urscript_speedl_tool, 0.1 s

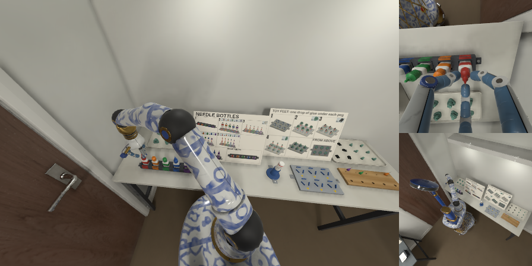R -317 607 412, 0 100 -2, -77 1 63, 21, tips 0 -19 147, 16 9 147, -16 9 146. Base. Camera 1507, 0 73 69, 100 0 0

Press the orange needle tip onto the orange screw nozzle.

speedl(in_tool([0.002, 0.000, -0.067, 0.00, 0.00, 0.00]), a=5)
rq_move(217)
set_thumb([0.000, 0.000, 0.000])
set_index([0.000, 0.000, 0.000])
set_middle([0.000, 0.000, 0.000])
set_base([0.000, 0.000, 0.00])
